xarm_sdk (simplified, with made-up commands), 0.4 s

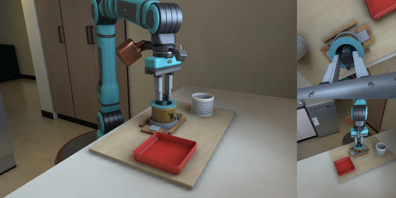R 535 -357 111, 0 0 -100, -38 -93 0, 29. Camera 775 -963 321, -41 85 -32, 90 43 -2
arm.set_servo_cartesian([535.1, -357.4, 110.6, -179.8, 0.0, -22.2])
arm.set_gripper_position(224)

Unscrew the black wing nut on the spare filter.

arm.set_servo_cartesian([534.7, -356.8, 111.1, -179.7, 0.1, -15.9])
arm.set_gripper_position(113)
